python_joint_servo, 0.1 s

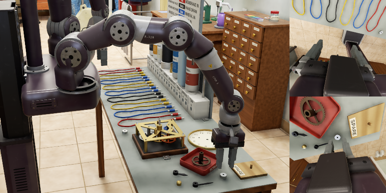R joints 20 62 20 65 0 33 -100, 510 -352 58, 0 0 -100, 99 -17 0, 31. L joints 43 -6 42 121 0 23 -44, 238 355 235, 0 0 -100, -1 -100 0, 94. Torso joints 785. Base. Camera -47 -1241 711, 27 88 -38, 96 -29 1
right.servo_j([0.349, 1.080, 0.352, 1.135, 0.001, 0.577, -1.748])
right.gripper.move(0.031)
left.servo_j([0.757, -0.101, 0.729, 2.110, 0.004, 0.409, -0.770])
left.gripper.move(0.094)
torso.move(0.785)
base.move(0.000, 0.000, 0.000)

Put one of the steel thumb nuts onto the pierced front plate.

right.servo_j([0.348, 1.149, 0.349, 1.088, 0.001, 0.557, -1.746])
